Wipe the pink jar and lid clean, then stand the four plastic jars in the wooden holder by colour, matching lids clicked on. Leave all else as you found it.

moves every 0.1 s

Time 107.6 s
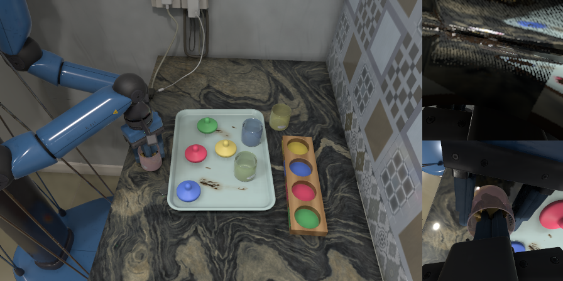C549 R458681392508599494578497563005e391629345 L457680390525524406597500526058e371629442

R501492499
R501486499500500500500
R500486499500502500500
R500497499500504500500
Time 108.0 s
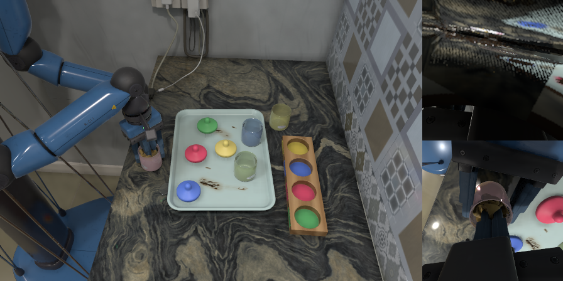C549 R458677392508600495578497562005e391629345 L457680390525524406597500526058e371629442

R500508499499505500500
R500514499499506499500
R500513499500507499500
R500502499500507500500
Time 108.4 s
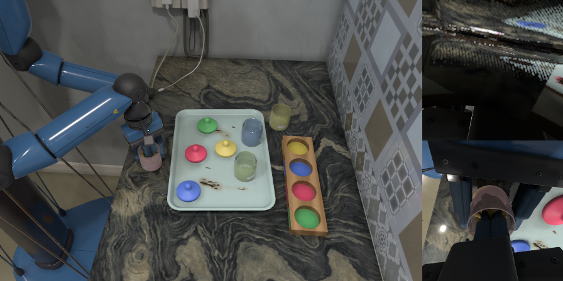C549 R458681392508599493584497554005e391629345 L457680390525524406597500526058e371629442

R500491499500507500500
R500486499500506500500
R500487499500504500500
R500497499500503500500
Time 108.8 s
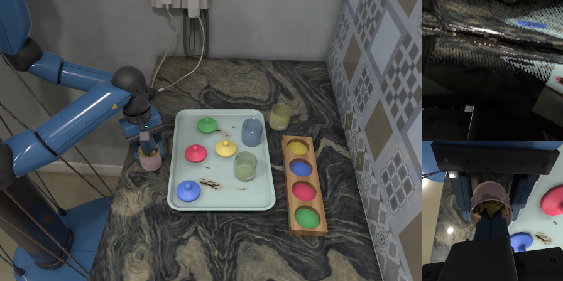C549 R457677391507600493588497548005e392629346 L457680390525524406597500526058e371629442

R501508499
R501514499499499500500
R500513499499497499500
R501502499500495499500
